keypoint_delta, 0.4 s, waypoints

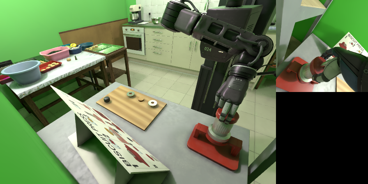R 266 312 289, 0 100 0, -69 0 -72, 53, tips 14 7 105, 20 73 106, 6 73 105, -8 35 47, -18 35 43. Base. Camera 1327, -4 58 81, 100 7 0

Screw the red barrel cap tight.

R499499500514501491486501511t500496500i500503500m500503500r500499500l500499500 B500500500
